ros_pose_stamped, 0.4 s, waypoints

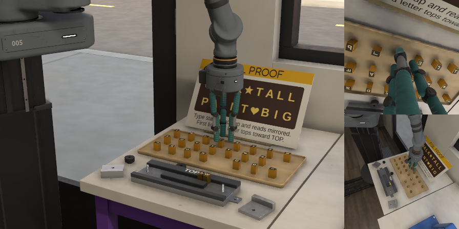R 316 474 42, 0 1 -100, 12 99 1, 30. Camera 1334 -431 587, -77 55 -34, 58 81 -1
pose: {position: {x: 0.3164, y: 0.4738, z: 0.0421}, orientation: {x: 0.062, y: 0.998, z: 0.003, w: 0.001}}
gripper: {position: 0.0295}

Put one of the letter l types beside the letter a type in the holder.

pose: {position: {x: 0.3160, y: 0.4744, z: 0.0297}, orientation: {x: 0.062, y: 0.998, z: 0.003, w: 0.001}}
gripper: {position: 0.0165}
